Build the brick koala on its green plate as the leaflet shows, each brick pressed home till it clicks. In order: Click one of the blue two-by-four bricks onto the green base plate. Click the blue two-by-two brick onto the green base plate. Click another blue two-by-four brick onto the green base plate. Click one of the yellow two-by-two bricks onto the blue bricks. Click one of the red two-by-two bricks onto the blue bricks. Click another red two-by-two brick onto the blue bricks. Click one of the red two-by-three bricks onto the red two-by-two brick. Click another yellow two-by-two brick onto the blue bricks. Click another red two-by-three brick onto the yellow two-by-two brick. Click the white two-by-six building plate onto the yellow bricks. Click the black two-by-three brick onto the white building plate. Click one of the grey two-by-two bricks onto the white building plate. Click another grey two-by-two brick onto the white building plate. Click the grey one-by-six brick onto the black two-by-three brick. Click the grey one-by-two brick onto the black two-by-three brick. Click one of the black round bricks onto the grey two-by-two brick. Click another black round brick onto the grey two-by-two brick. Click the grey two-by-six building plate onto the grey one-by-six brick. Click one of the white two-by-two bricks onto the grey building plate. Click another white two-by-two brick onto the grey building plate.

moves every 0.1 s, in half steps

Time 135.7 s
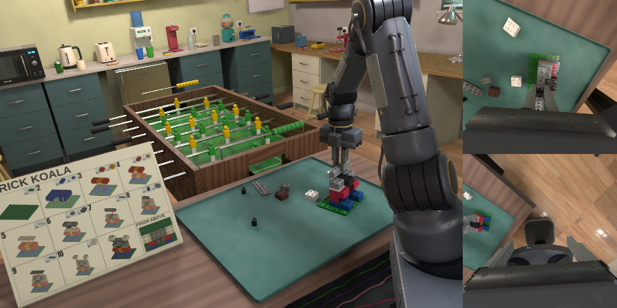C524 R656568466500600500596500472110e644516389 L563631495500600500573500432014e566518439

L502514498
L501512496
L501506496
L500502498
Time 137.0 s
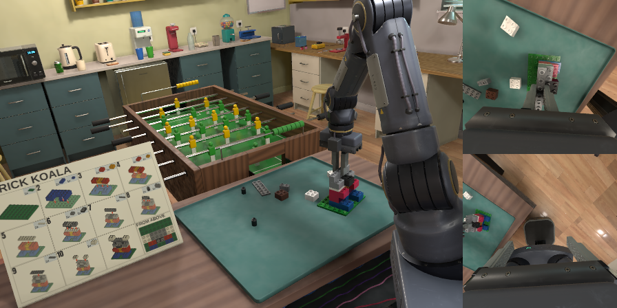C524 R656569466500600500596500472110e644516389 L563635495500600500573500432014e567519443

L501502496
L501500496
hold
hold
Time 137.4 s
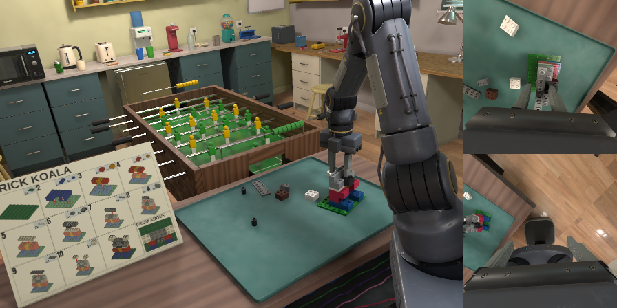C524 R656569467500600500596500472110e644516389 L563635495500600500573500432043e567519442

L502496498
hold
hold
hold
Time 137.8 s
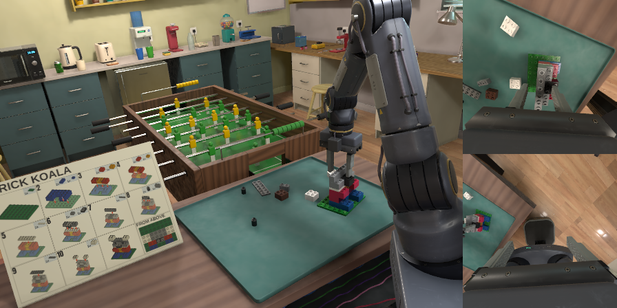C524 R656568466500600500596500472110e644516389 L563635495500600500573500432048e567519442

L501478496
L496460499
L472458514502496500500
L442468530500492500500
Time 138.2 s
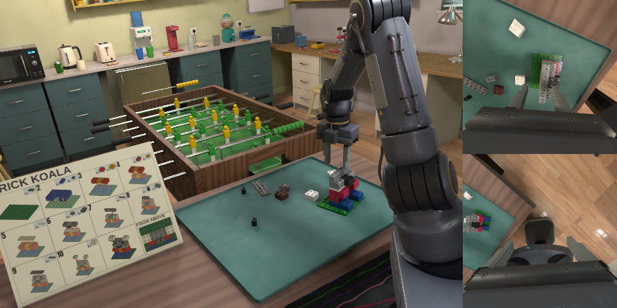C524 R656568466500600500596500472110e644516389 L561629496500600500574500433048e565517438

L421484542500488500500
L416498547500486500500
L412510548500484500500
L414520547500484500500
